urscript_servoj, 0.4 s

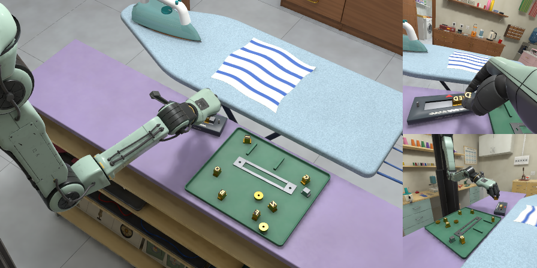R joints -7 1 100 25 -52 0, 616 175 111, 15 43 -89, 97 11 22, 4, tips 19 39 148, 21 70 150, 8 54 76, -13 52 67. Torso joints 762. Camera 43 -875 1408, 31 57 -76, 87 -49 -1
servoj([-0.1154, 0.0207, 1.7471, 0.4301, -0.9019, -0.0071])
rq_move(247)
set_thumb([0.019, 0.039, 0.148])
set_index([0.021, 0.070, 0.150])
set_middle([0.008, 0.054, 0.076])
set_ring([-0.013, 0.052, 0.067])
set_torso([0.762])

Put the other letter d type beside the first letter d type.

servoj([-0.0977, 0.1874, 1.5666, 0.6306, -1.1347, -0.2643])
rq_move(255)
set_thumb([0.022, 0.057, 0.142])
set_index([0.024, 0.052, 0.144])
set_middle([0.008, 0.053, 0.077])
